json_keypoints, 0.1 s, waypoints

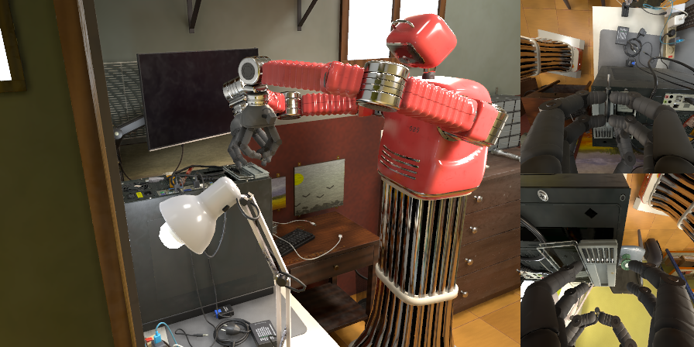R 588 -9 420, -6 53 -85, -98 -19 -4, 65, tips 19 -42 147, 18 38 147, -18 38 146, -18 -38 146. L 591 68 452, 1 0 -100, 98 19 1, 3, tips 19 10 131, 18 -9 131, -18 -9 131, -18 10 131. Camera 841 1113 758, -22 -92 -31, -97 24 -3
{"right": {"points": [596.2, -72.7, 521.5, 630.0, -1.4, 421.7, 546.8, -17.5, 418.1], "thumb": [18.9, -42.4, 146.8], "index": [18.4, 38.4, 146.7], "middle": [-18.4, 37.9, 146.5], "ring": [-18.4, -37.7, 146.4]}, "left": {"points": [590.0, 67.7, 572.2, 601.8, 69.7, 452.3, 579.6, 65.4, 452.2], "thumb": [18.7, 9.9, 130.6], "index": [18.4, -8.6, 130.8], "middle": [-18.4, -8.9, 130.9], "ring": [-18.4, 9.8, 131.1]}}

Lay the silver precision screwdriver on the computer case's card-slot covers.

{"right": {"points": [578.8, -70.4, 523.3, 604.1, 3.0, 428.4, 555.1, -6.6, 421.4], "thumb": [18.9, -24.5, 146.8], "index": [18.4, 19.0, 146.8], "middle": [-18.4, 18.4, 146.6], "ring": [-18.4, -18.5, 146.5]}, "left": {"points": [588.4, 79.5, 575.6, 598.2, 81.1, 455.6, 578.5, 77.4, 455.6], "thumb": [18.7, 7.9, 129.5], "index": [18.4, -2.9, 127.1], "middle": [-18.4, -2.2, 127.1], "ring": [-18.4, 3.6, 127.9]}}
